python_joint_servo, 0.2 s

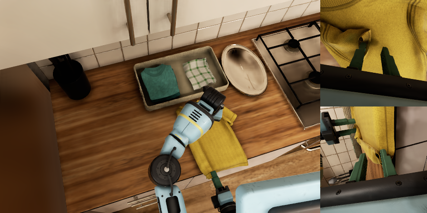R joints 51 -12 -71 121 -43 -95 125, 403 120 937, 92 20 -34, -30 -19 -93, 29. L joints 129 17 -97 60 -80 91 -151, 639 138 940, -1 0 -100, -24 -97 0, 32. Torso joints 367. Base. Camera 248 345 1944, 42 -2 -91, -3 -100 1
right.servo_j([0.882, -0.218, -1.241, 2.107, -0.750, -1.659, 2.175])
right.gripper.move(0.029)
left.servo_j([2.244, 0.304, -1.696, 1.055, -1.401, 1.582, -2.638])
left.gripper.move(0.032)
torso.move(0.367)
base.move(0.000, 0.000, 0.000)

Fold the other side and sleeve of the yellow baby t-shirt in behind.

right.servo_j([0.867, -0.212, -1.273, 2.138, -0.775, -1.687, 2.174])
left.servo_j([2.244, 0.286, -1.695, 1.060, -1.400, 1.580, -2.614])
